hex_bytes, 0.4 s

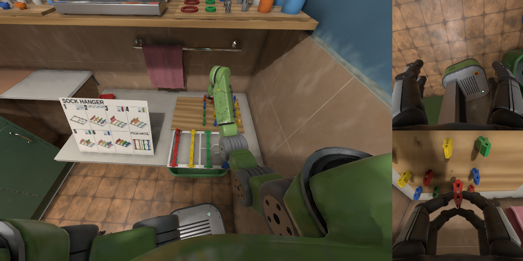R 112 537 649, 4 85 53, -100 0 6, 9, tips 19 -12 146, 18 13 146, -18 5 143, -18 -6 143. L -441 788 -111, 0 100 0, 23 0 97, 126, tips 18 74 147, 18 -74 147, -18 -74 147, -18 74 147. Base. Head -12 54. Camera 1472, 0 81 58, 100 0 0

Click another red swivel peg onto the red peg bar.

AC8AAC5C77E980B7E8FFF8008008008008038028008008008007F27FF8037FC802800800800000800800800800800800800800800800800800800800800800800
